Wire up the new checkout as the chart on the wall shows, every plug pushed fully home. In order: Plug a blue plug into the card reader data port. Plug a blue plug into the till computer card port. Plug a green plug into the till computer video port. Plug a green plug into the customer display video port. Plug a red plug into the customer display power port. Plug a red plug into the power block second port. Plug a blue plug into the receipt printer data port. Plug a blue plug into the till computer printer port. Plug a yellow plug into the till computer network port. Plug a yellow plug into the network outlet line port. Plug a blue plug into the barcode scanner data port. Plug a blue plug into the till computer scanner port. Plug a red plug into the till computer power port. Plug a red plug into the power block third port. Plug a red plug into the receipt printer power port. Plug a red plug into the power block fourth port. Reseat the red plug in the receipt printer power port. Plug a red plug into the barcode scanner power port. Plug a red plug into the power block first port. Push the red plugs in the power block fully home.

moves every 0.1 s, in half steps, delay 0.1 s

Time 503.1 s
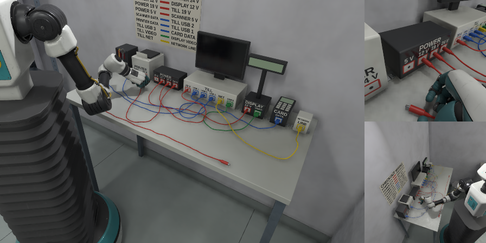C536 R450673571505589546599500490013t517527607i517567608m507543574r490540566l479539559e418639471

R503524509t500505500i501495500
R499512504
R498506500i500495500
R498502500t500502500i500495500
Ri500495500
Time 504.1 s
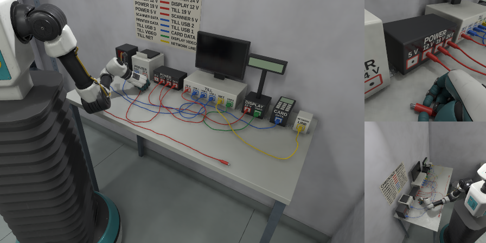C536 R451677572505589546599500489002t518533607i519557608m507543574r490540566l479539559e417639473

Rt501511494i502490494l501500497
Rt501506497i501494497m500500497r500500497l501500497
Rt500504498i500496498m500500497r500500497
Rm500500497r500500497l500500498
Rm500500497r500500497l500500498
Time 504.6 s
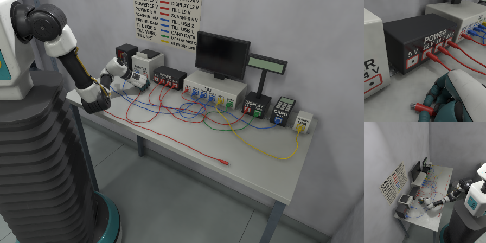C536 R451677572505589546599500489000t518535606i519556607m507543568r490540561l479539555e417639473

Rm500500497l500501498
R498486500m500500497r500501497l500501498
R498466500
R494448501500506498500i501495497m500501498l500501498
R487440504500516498500r499501499
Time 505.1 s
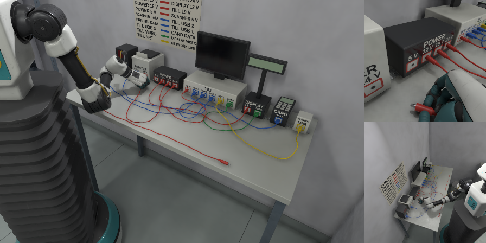C536 R451673572505589546599500488000t518535606i519556607m507543565r490541557l479540552e417639473

R481440507500526500500
R478444510500532500500t501505498i501494497m500501499r500501499l500501500
R476458512500536500500t501506497i502493496r500502499
R473474514500538500500t501505497
R471496513500536500500t501504498i501495497l500500499
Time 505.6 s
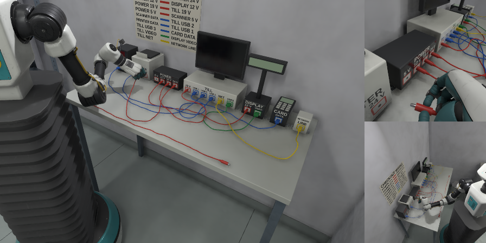C536 R446661574517588544593500464001t518535606i519556607m507545563r490543556l478542551e410638483

R467518514500536500500
R472524511500528498500
R483512505
R494500499500504500500
hold
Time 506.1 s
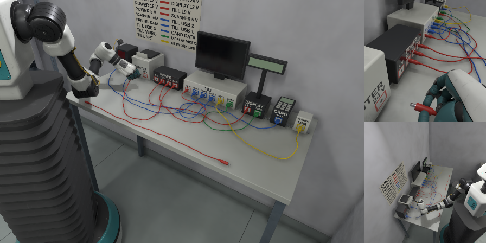C536 R441664577527588539583499444001t518535606i519556607m507545563r490543556l478542550e400635494

R500496498
hold
hold
R513510521498500502500
R526524539
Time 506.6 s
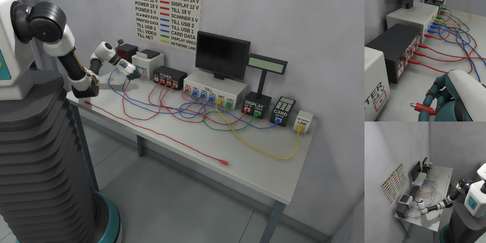C536 R441664577527588538583500444001t518535606i519556607m507545563r490543556l478542550e400635494

R530528546496502501500
R526524539495500503500t500505498i500494497l500500501
R517512529498500502500t501507497i501493496
R511506520t501508496i502492495
R505500509t501507497i502493496l501500500
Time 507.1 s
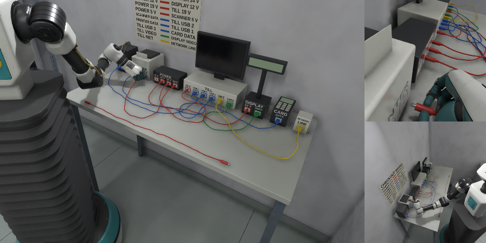C536 R448671588525590535582499443001t518535606i519556607m507545563r490543556l478542551e403629506

Rt500504498i500495498
hold
hold
Rt500506498i501493497
hold
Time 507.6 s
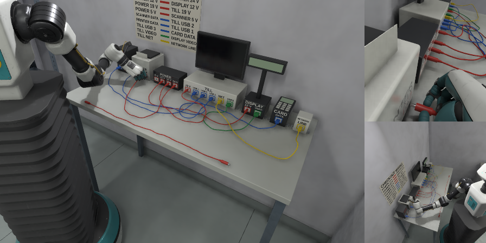C536 R449671588525590536582499443001t518535606i519556608m507545563r490543556l478542551e403628506

R500496500
R502496502502500498500
R503496505
R503496505
R503494505
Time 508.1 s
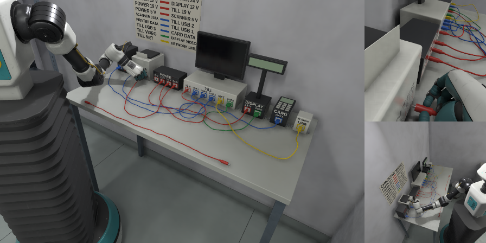C536 R449671589526590536582499443001t517534606i519556608m507545563r490543556l478542551e403628507

R501496504
R502496502t502507497i502493496
Rt502508496i502491495
Rt502510495i502490494
R500496502t502511494i501489493
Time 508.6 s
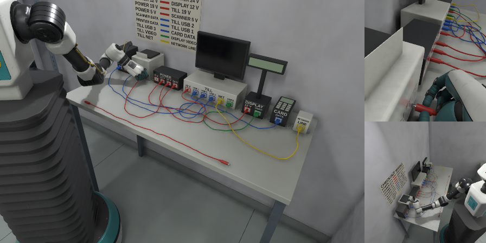C536 R450671590526590536582499443001t517535606i519556608m507545563r490543556l478542551e403627508

Rt503512494i502488492
Rt503517491i501483488
R497492504498500502500t504518490i500482486
R500494502495502503500i503482488
R502494502498504502500
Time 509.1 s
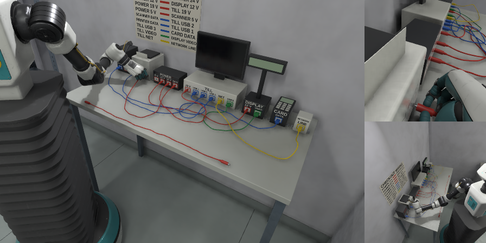C536 R450671590525590535582499443000t517535606i519555608m507545563r490543556l478542551e403627508

R505492507
R506490509
R506488509
R506490509
R505494509
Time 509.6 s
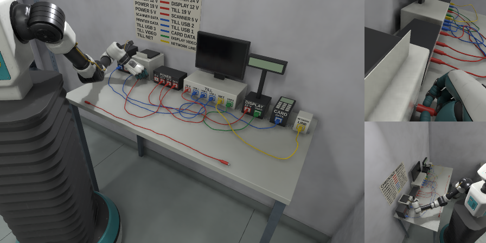C536 R450670591525591534581499442000t516535606i519555609m507545563r490543556l478542551e403625511

R504500511
R504502511
R505502509
R505496509500500500500
R505492509
